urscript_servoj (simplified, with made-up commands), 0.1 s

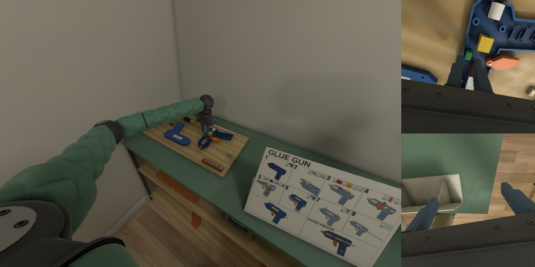R joints 102 81 -89 110 -84 100 -150, 645 -560 1167, 0 0 -100, 0 -100 0, 110. L joints 61 41 -67 89 68 -92 36, 852 253 864, 0 0 -100, -13 -99 0, 18. Torso joints 711. Base. Head 20 40. Camera 143 26 1479, 71 26 -65, 34 -94 0
right: servoj([1.7716, 1.4105, -1.5570, 1.9234, -1.4702, 1.7527, -2.6194])
right: rq_move(0)
left: servoj([1.0724, 0.7165, -1.1683, 1.5563, 1.1940, -1.6142, 0.6216])
left: rq_move(213)
set_torso([0.711])
set_base([0.000, 0.000, 0.0000])
set_head([0.3474, 0.6992])

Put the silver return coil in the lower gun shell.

left: servoj([1.0796, 0.7308, -1.1469, 1.5509, 1.2033, -1.6346, 0.6840])
set_base([0.000, 0.000, -0.0001])
